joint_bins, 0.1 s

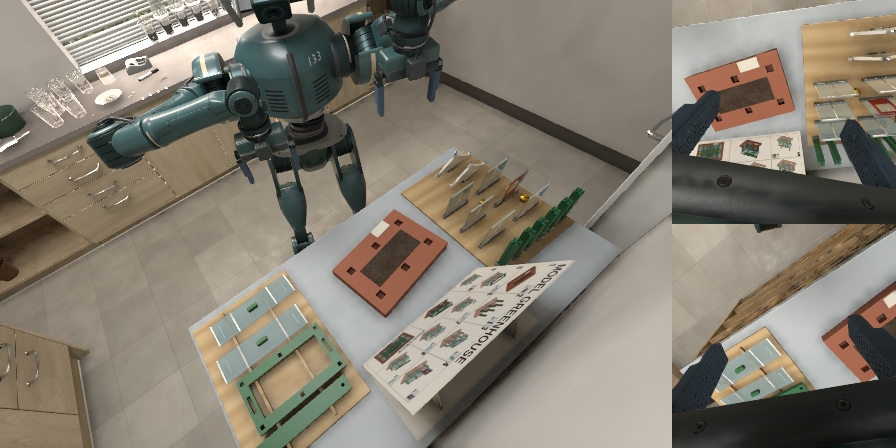R joints 104 41 -81 124 -71 98 -94, 331 -123 1105, 0 0 -100, 0 100 0, 110. L joints 145 50 -113 111 128 -98 57, 357 215 1213, 0 0 -100, 0 100 0, 110. Torso joints 424. Base. Camera 934 -54 1641, -59 5 -81, 27 95 -13

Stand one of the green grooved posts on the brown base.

128 128 128 128 128 128 128 255 128 128 128 128 128 128 128 255 128 130 131 126
